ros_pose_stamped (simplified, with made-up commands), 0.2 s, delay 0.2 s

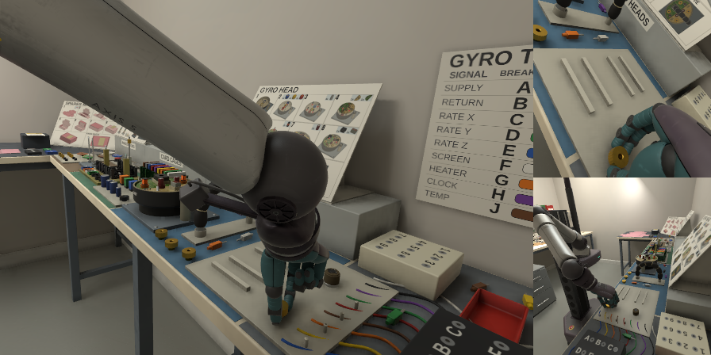R 453 -366 822, 0 0 -100, 90 44 0, 18, tips 15 30 124, 24 63 125, 7 63 125, -10 40 60, -21 39 54. Base. Camera 165 -587 1081, 72 66 -21, 68 -73 7
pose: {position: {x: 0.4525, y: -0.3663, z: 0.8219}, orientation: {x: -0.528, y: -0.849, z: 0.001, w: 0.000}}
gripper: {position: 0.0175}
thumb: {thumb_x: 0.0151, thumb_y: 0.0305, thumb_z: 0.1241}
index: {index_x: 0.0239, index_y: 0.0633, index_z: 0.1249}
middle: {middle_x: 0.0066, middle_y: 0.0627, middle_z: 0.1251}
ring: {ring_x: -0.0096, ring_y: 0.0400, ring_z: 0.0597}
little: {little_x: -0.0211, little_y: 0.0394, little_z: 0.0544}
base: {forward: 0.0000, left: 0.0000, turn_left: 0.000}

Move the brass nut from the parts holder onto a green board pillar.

pose: {position: {x: 0.4536, y: -0.3602, z: 0.8555}, orientation: {x: -0.528, y: -0.849, z: 0.002, w: 0.000}}
gripper: {position: 0.0024}
thumb: {thumb_x: 0.0160, thumb_y: 0.0394, thumb_z: 0.1212}
index: {index_x: 0.0231, index_y: 0.0588, index_z: 0.1236}
middle: {middle_x: 0.0064, middle_y: 0.0584, middle_z: 0.1235}
ring: {ring_x: -0.0095, ring_y: 0.0410, ring_z: 0.0567}
little: {little_x: -0.0211, little_y: 0.0404, little_z: 0.0523}
